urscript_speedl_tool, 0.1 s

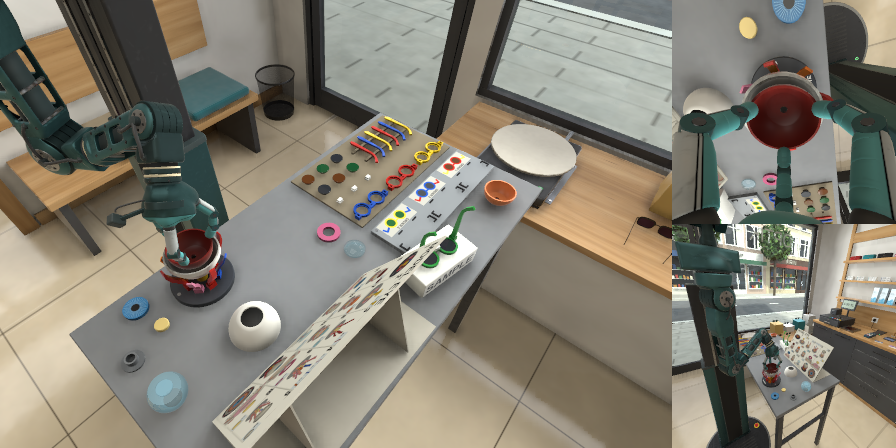R -291 624 493, 0 100 0, -7 0 100, 71, tips 0 -42 152, 39 22 152, -38 22 152. Base. Camera 759, 1 75 66, 100 -1 0

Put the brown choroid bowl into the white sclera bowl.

speedl(in_tool([-0.001, 0.001, 0.023, 0.00, 0.00, 0.00]), a=5)
rq_move(158)
set_thumb([0.000, 0.000, 0.000])
set_index([0.000, 0.000, 0.000])
set_middle([0.000, 0.000, 0.000])
set_base([0.000, 0.000, 0.00])
